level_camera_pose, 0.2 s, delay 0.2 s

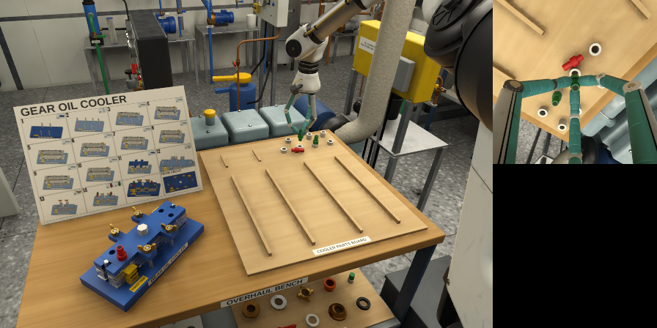R 183 552 1005, 0 100 0, -44 0 90, 9, tips 0 -10 199, 10 6 199, -9 5 199. Base. Camera 1483, 0 56 83, 100 -1 0
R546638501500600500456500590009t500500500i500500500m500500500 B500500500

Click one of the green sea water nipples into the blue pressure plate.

R534620488500600500458500591000t500507497i490494496m511494495
